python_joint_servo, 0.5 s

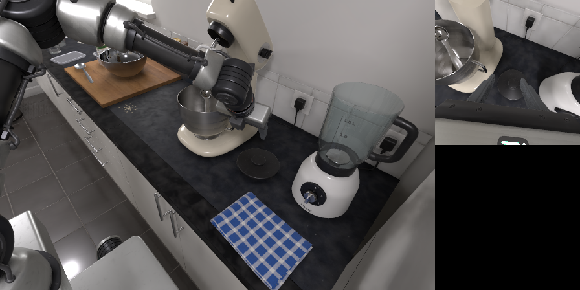R joints -44 52 -69 105 -86 -55 98, 650 15 1081, 55 18 -82, 29 -96 -2, 73. Torso joints 292. Camera 183 -325 1521, 52 54 -66, 73 -68 1
arm.servo_j([-0.769, 0.907, -1.212, 1.833, -1.504, -0.954, 1.703])
arm.gripper.move(0.073)
torso.move(0.292)

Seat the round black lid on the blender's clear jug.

arm.servo_j([-0.686, 1.100, -1.130, 1.696, -1.442, -0.840, 1.902])
arm.gripper.move(0.080)
